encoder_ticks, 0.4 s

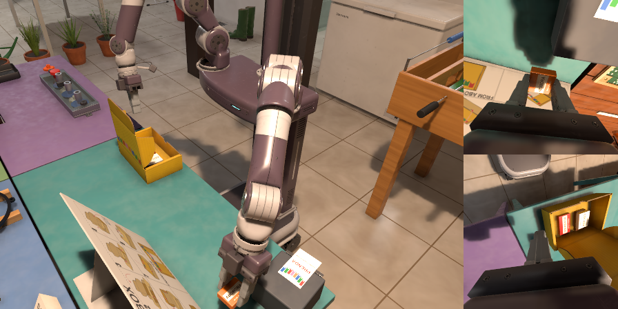R joints 12 28 5 124 43 30 -50, 401 -185 116, 7 33 -94, 0 94 33, 0. L joints 41 66 0 54 13 46 -41, 548 567 87, 30 4 -95, -15 99 0, 44. Torso joints 642. Base. Camera 813 880 765, -49 -62 -61, -79 61 2
2190,2368,2099,3457,2532,2395,1480,0,2517,2798,2044,2662,2200,2572,1585,44,642,0,0,2048

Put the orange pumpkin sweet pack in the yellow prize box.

2191,2367,2100,3457,2533,2395,1479,0,2485,2672,2108,2824,2207,2480,1585,40,642,0,0,2048
